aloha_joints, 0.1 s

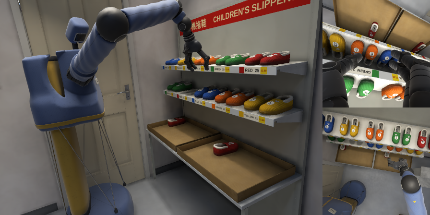R joints 140 66 -119 107 -76 16 18, 754 -467 636, 39 18 -90, -42 91 0, 72, tips 0 -48 176, 15 47 178, -15 46 178. Torso joints 667. Base. Camera 171 -1548 729, 27 93 -26, 95 -31 -9
[2.448, 1.151, -2.078, 1.876, -1.325, 0.285, 0.313, 0.47, 0.000, -0.048, 0.176, 0.015, 0.047, 0.178, -0.015, 0.046, 0.178, 0.667, 0.000, 0.000, 0.000]

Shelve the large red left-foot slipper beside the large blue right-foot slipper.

[2.383, 1.118, -2.071, 1.897, -1.291, 0.336, 0.216, 0.47, 0.000, -0.048, 0.176, 0.015, 0.046, 0.178, -0.015, 0.046, 0.178, 0.667, 0.000, 0.000, 0.000]
